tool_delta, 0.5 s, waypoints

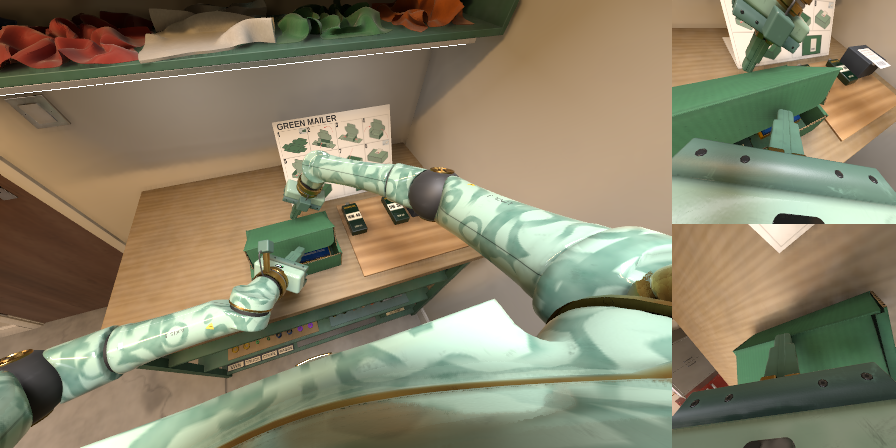R -133 554 447, -44 90 -2, 90 44 4, 0. L -97 520 292, 28 50 82, 95 -1 -32, 0. Base. Camera 1515, 0 80 60, 100 0 0

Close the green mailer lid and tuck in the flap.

R498505507499500500500 L464510505501499500500 B500500500
